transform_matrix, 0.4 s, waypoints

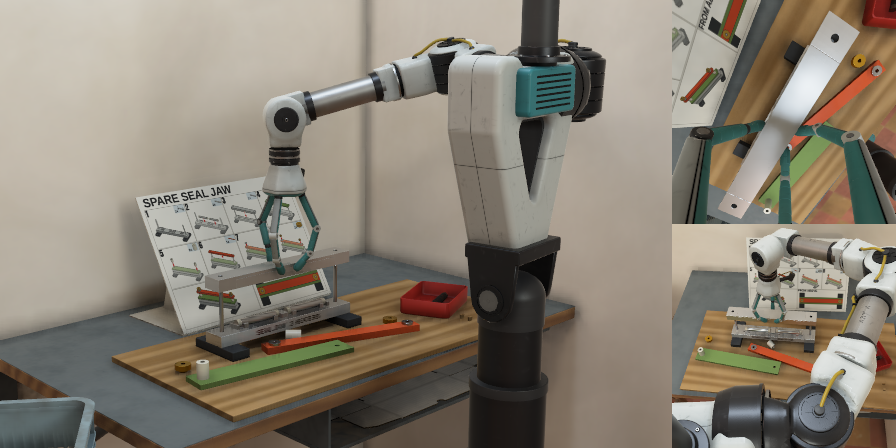R 564 -111 156, -1 1 -100, -99 15 1, 42, tips 0 -38 199, 19 13 197, -18 13 198. Base. Camera -739 1330 674, 62 -76 -22, -77 -63 0
matrix: -0.146 -0.989 -0.005 0.564 -0.989 0.146 0.014 -0.111 -0.013 0.007 -1.000 0.156; gripper: 0.042; thumb: 0.000 -0.038 0.199; index: 0.019 0.013 0.197; middle: -0.018 0.013 0.198
base: 0.000 0.000 0.000

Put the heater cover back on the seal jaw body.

matrix: -0.146 -0.989 -0.003 0.564 -0.989 0.146 0.015 -0.111 -0.014 0.005 -1.000 0.145; gripper: 0.027; thumb: 0.000 -0.012 0.193; index: 0.017 -0.004 0.194; middle: -0.016 -0.005 0.195
